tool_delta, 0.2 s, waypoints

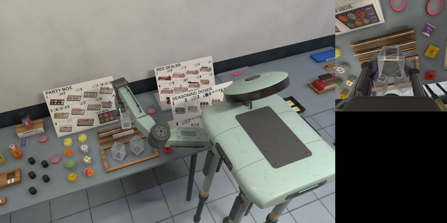R -251 1162 1075, -1 100 2, 99 0 14, 55. Base. Camera 2107, 0 72 69, 100 0 0

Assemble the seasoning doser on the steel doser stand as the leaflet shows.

R500500500500500500498 B505489500
